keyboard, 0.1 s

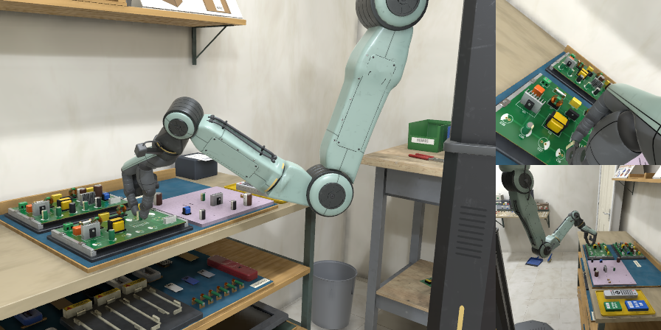R -244 332 1045, -5 100 4, -74 -6 67, 0, tips 19 43 148, 21 70 150, 8 54 76, -13 52 67. Base. Camera 418, 0 21 98, 100 -1 0

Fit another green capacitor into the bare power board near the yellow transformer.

> f5 x1
